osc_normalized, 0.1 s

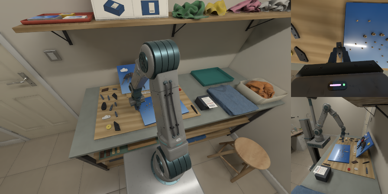R 469 75 912, -1 0 -100, 18 -98 0, 17. Base. Head -14 47. Camera 0 130 1543, 66 -17 -73, -25 -97 0

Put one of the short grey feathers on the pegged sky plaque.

[0.017, -0.164, -0.017, 0.012, 0.000, -0.066, 1.00, 0.000, 0.000, 0.000, 0.000, 0.000]
